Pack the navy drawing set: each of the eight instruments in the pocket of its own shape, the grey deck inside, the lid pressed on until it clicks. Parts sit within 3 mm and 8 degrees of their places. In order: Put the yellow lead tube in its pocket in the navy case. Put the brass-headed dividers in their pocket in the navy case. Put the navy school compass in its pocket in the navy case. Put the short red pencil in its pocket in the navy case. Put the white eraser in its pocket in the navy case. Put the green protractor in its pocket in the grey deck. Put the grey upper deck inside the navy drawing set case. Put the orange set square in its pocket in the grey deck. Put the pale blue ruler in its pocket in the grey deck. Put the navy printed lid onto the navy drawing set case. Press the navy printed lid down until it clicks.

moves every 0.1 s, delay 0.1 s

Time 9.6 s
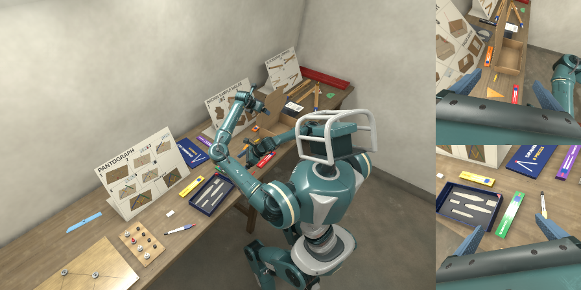C541 R529754500435576509514500599110e630719530 L558695548550567555574500432110e501690457

B535514452
B527511463
B518508476
B508504488
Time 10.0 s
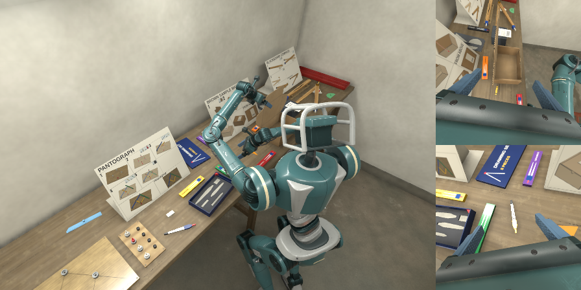C541 R529754522437576519528500596110e633719537 L565695565558567547563500422110e495690483

hold
hold
hold
hold
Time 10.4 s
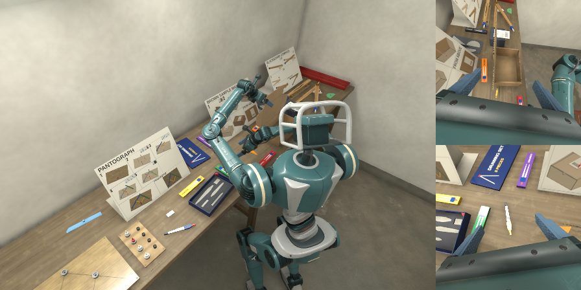C541 R530754524438576520530500595110e634719537 L567695567559567546561500421110e495690487

hold
hold
R511493505 L504495488500500500460
R523485510500500501500 L509489474500500500460
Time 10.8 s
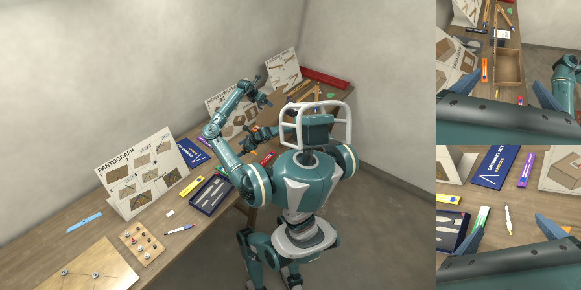C541 R530754524438576520530500595110e634719537 L567695567559567546561500421110e495690486

R533478515 L513483462500500500460
R539476518500500501500 L515481456500500500460
R543477520501500501500 L515481453500500500460
R546482520501500501500e552491492 L516480452499500500460
